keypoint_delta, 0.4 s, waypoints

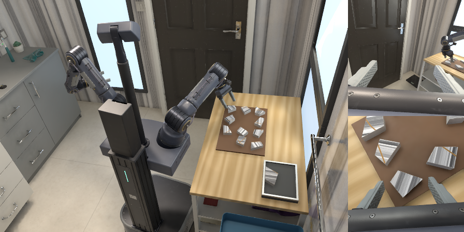R 254 1235 1574, 40 84 -36, -67 0 -74, 85. L -548 986 1642, 86 7 51, 52 -3 -86, 110. Base. Camera 2060, -6 64 77, 100 10 0

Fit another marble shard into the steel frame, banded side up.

R511527491 L500500500500500500500500500 B500500500
